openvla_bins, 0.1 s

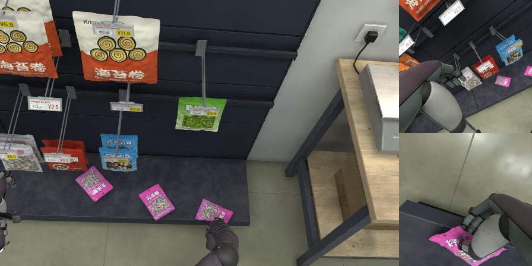R 105 432 2017, 22 -55 80, -25 77 59, 0, tips 14 36 139, 21 50 140, 4 51 140, -12 48 136, -27 49 121. L -509 200 1102, -12 51 85, 10 86 -51, 114, tips 15 24 137, 21 -109 141, 4 -109 140, -13 -110 136, -28 -111 118. Camera 1960, 12 -51 -85

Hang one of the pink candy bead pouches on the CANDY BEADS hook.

128 121 117 131 133 118 0 128 128 128 127 127 128 128 128 128 128 128 128 128 128 128 128 128 128 128 128 128 255 128 128 128 128 128 128 128 128 128 128 128 128 128 128 128
